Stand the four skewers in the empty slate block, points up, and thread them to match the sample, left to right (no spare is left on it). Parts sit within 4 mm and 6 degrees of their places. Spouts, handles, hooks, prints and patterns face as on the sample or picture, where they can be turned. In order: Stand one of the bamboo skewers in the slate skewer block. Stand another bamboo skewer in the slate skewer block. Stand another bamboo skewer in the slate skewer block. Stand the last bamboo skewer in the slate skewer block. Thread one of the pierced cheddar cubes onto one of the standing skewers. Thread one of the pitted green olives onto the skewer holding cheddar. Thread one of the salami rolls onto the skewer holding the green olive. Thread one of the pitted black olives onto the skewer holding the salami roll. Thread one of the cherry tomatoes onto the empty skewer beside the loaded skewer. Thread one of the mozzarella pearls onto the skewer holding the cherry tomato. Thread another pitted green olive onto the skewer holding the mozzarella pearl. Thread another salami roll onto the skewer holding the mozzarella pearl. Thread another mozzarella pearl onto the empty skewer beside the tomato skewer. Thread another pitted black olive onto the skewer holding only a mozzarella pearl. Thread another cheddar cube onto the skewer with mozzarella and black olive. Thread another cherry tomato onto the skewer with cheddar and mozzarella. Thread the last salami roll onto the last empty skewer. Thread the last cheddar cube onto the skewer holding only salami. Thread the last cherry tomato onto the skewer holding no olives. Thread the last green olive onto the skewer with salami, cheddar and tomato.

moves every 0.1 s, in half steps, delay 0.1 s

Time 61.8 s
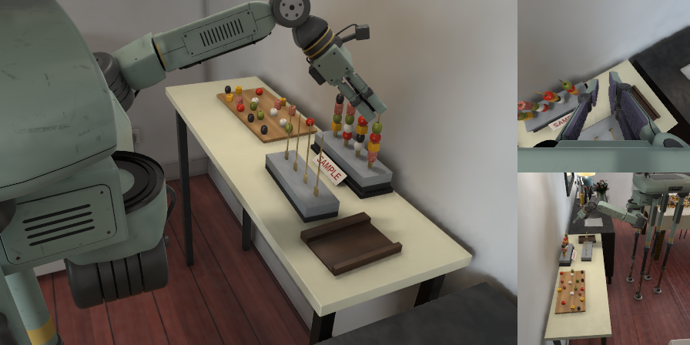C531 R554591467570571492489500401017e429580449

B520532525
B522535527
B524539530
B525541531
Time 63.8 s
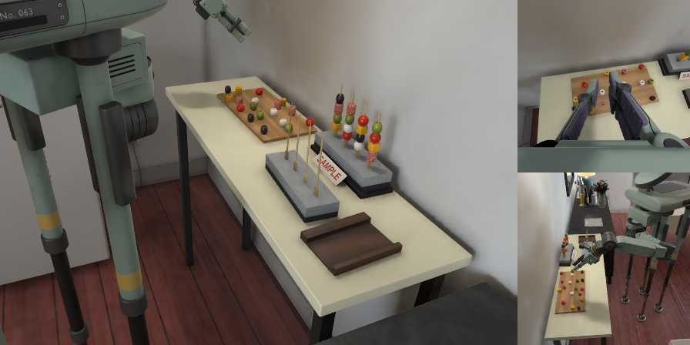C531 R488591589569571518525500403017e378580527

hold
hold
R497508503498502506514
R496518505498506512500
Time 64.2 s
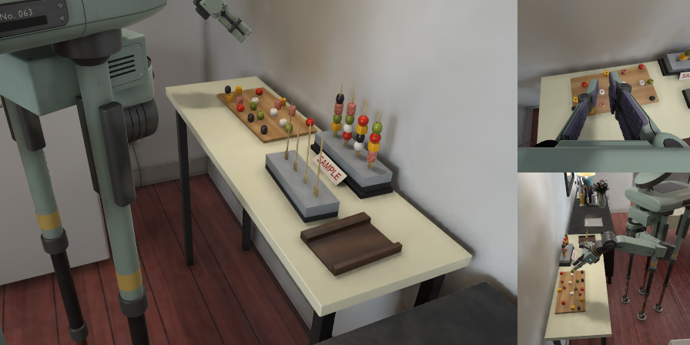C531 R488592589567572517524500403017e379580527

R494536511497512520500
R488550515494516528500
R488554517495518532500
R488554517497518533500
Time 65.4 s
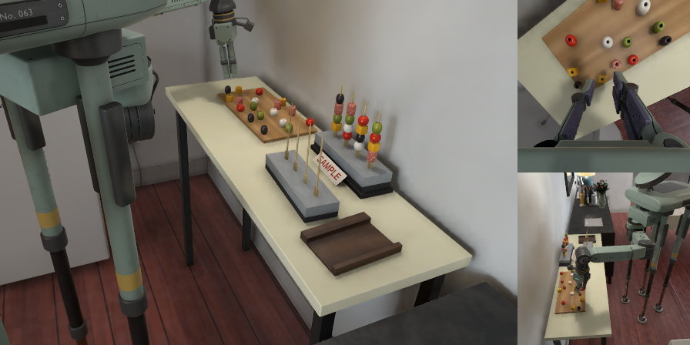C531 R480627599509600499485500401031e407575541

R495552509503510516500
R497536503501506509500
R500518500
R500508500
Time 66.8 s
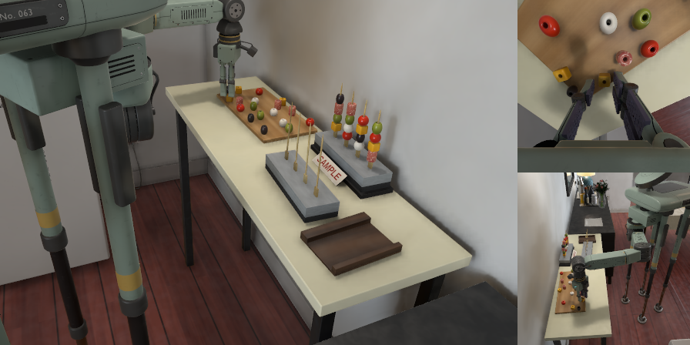C531 R479641599500600500480500402031e408580543

R500518500
hold
hold
hold
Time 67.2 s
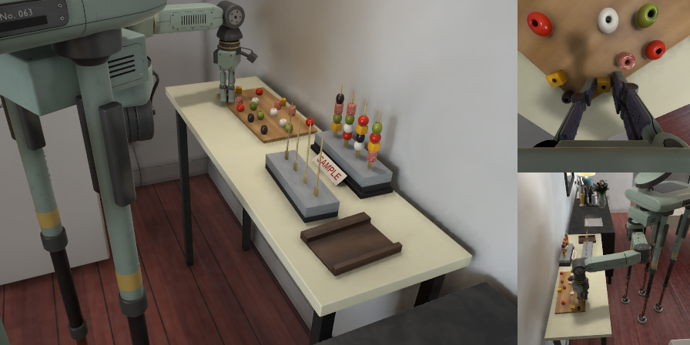C531 R479643599500600500480500402031e408581543

R500500500500502500489
hold
hold
hold
hold
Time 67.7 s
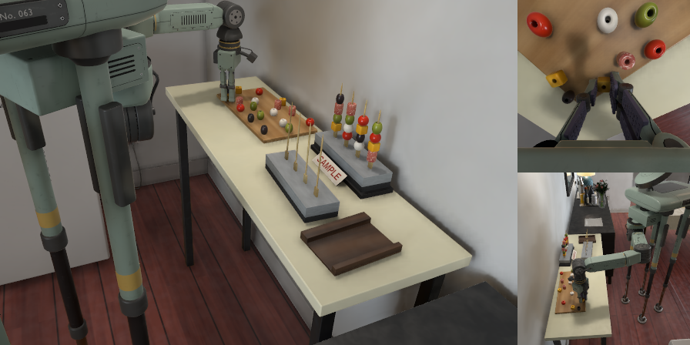C531 R479643599500600500479500402020e408581543

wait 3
R500484500
R501466498500498500500
R503438491500496500500
R508420477500494500500
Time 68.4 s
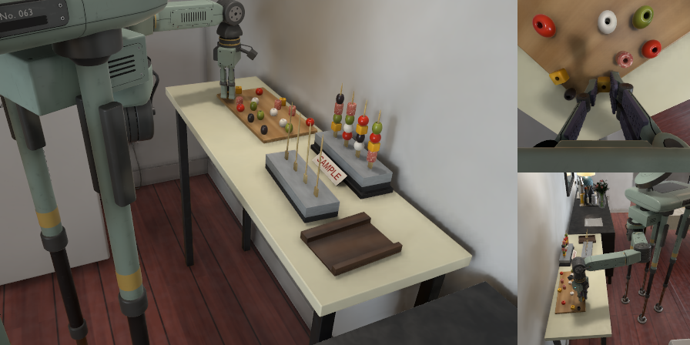C531 R479638599500600500480500402020e408577542

R518418451500492500500
R527432427500488500500
R531444414499486502500
R532454407497484501500
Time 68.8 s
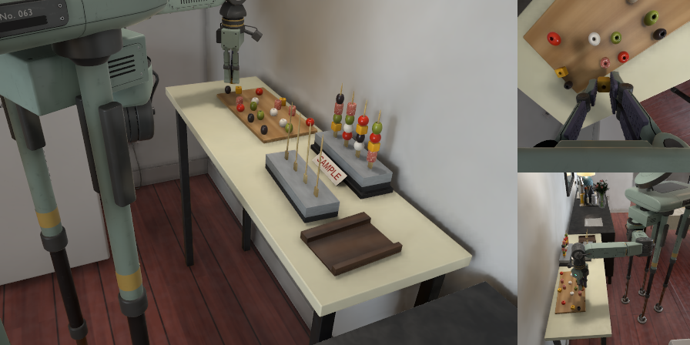C531 R484622587500600501487501401020e407567539

R535462404498484499500e495478490
R536466402498484499500e499494497
R534470402498484499500
R536472400498484499500e513492500
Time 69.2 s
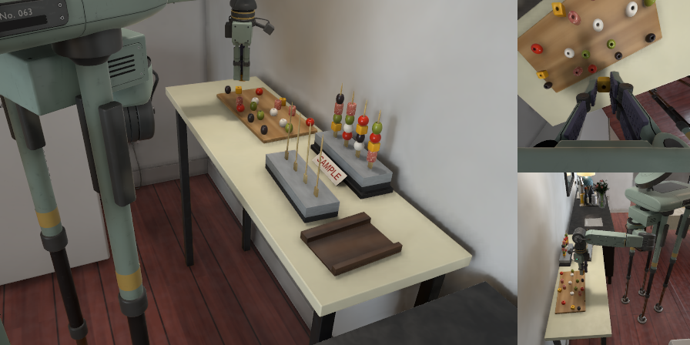C531 R492614566500600501499501400020e407563537

R537470398498484499500e519498505
R537472398497486501500e525488503
R537472398497486501500e530476498
R537470398498484499500e538490505
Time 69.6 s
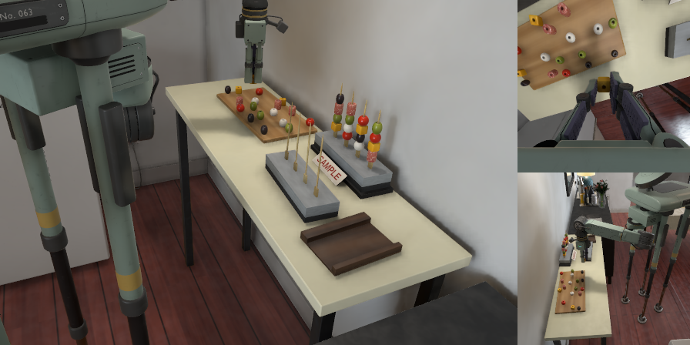C531 R499607544500600501510501400020e412560537

R537470398498484499500e543492505
R536472400498484499500e549492505
R535470398498484499500e557492506
R534470400498484499500e566496507
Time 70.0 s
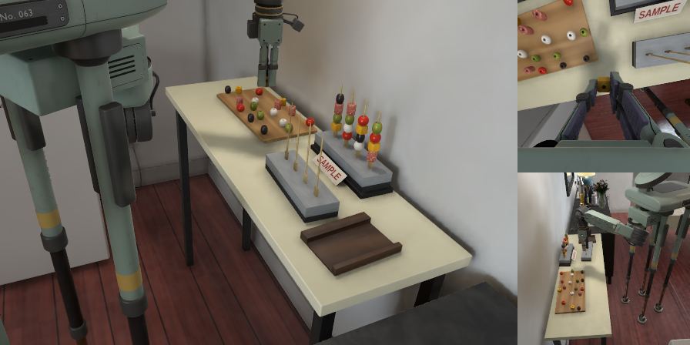C531 R507601522500600501522501402020e422558538

R535472404500486500500e570492502
R532476412500486500500e564482493
R523482436498490499500e550492497
R513488464498494499500e538510505
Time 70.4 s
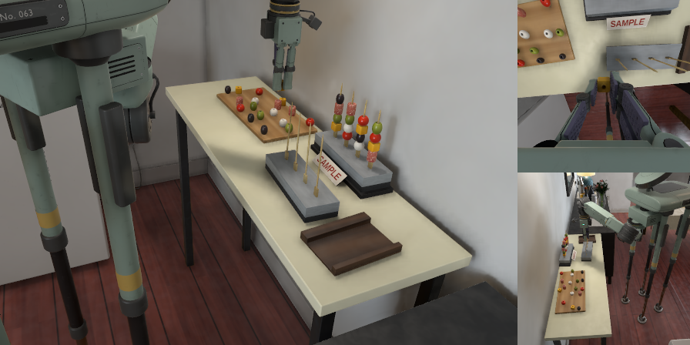C531 R515595503500600501532501405020e435555538

R506496483e523514506
R503498492
R501500496
hold
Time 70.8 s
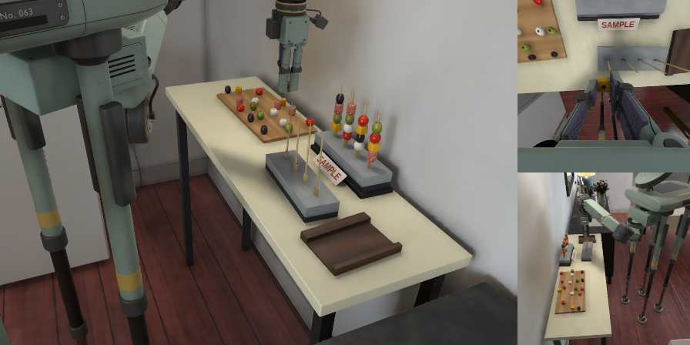C531 R516594499500600501534501406020e438557538

hold
R500500500
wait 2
R507504498
R515512495
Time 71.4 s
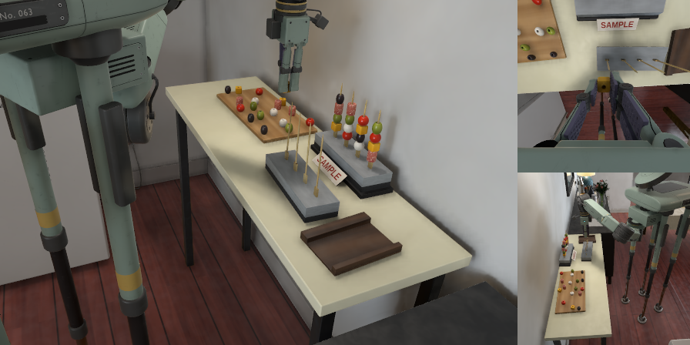C531 R516594499500600500534500406020e439557538

R519520494
R519522494
R514524497
R505522498
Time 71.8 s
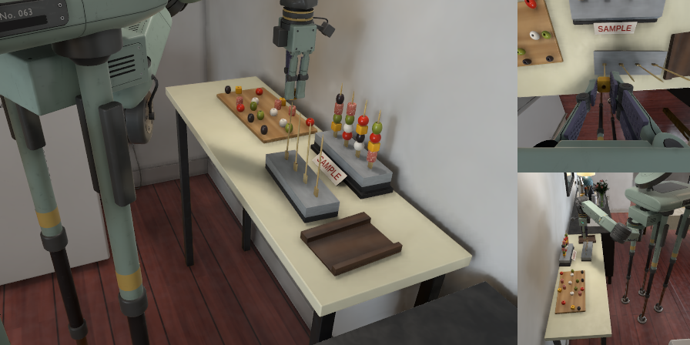C531 R520599498500600500534500406020e442558539

R500518500
R500514500500500500505
R500508500
hold
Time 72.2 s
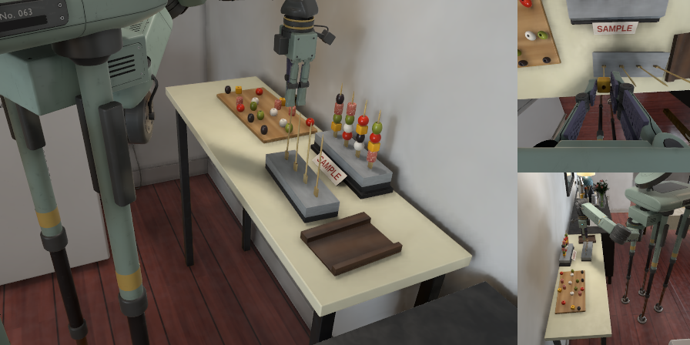C531 R520602498500600500534500406025e442559539

hold
R498498499
R496488499
R494476498
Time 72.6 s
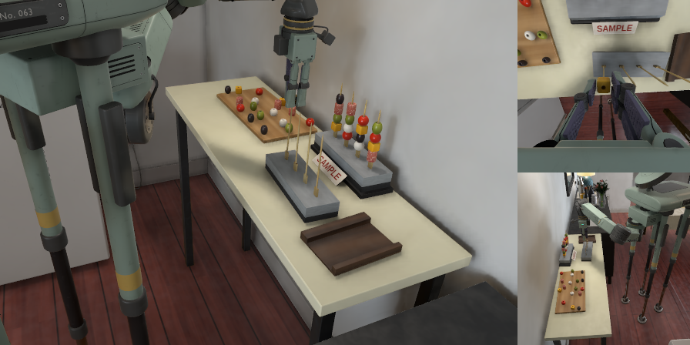C531 R520601497500600500534500406025e442559539

R492474497500498500500
R494480498
R497488501
hold
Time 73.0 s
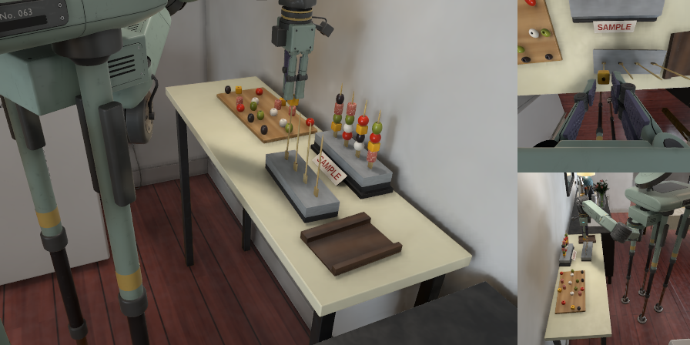C531 R519597497500600500534500406025e441557538

R500500500
R501500498500500500483
hold
R500500500
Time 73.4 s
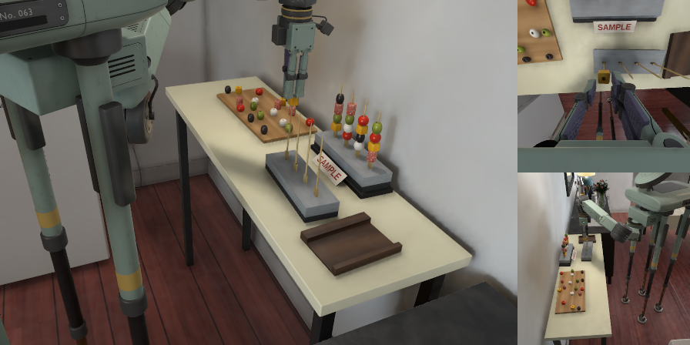C531 R519597497500600500534500406021e441557538

hold
hold
hold
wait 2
R500506500
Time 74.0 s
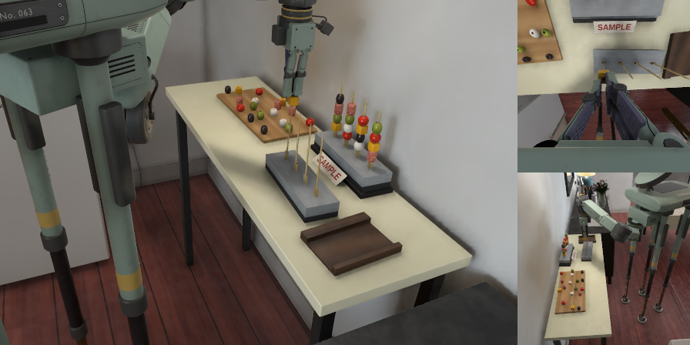C531 R519597497500600500534500406006e441557538

R500514500
R498524499
R496532499
R494552498
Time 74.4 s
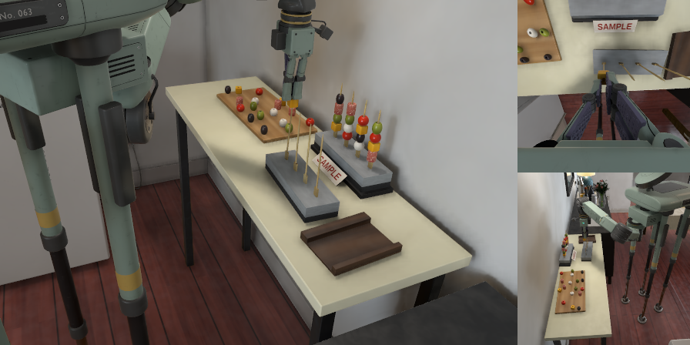C531 R518601497500600500534500406007e441558539

R492570497
R494580498
R498586499
R498582499
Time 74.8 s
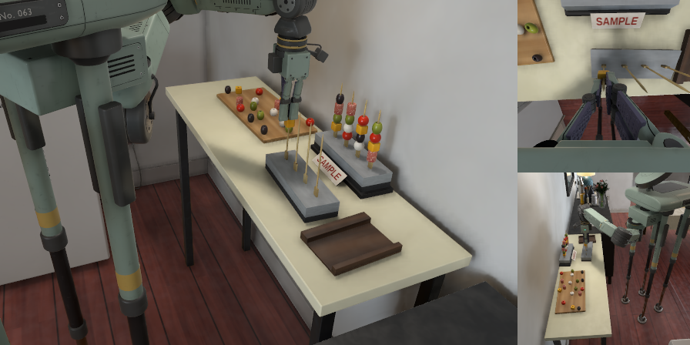C531 R518615497500600501534501406006e440564542

R498574499e503538514
R500552500e502530511
R500532500e502516505
R500516500
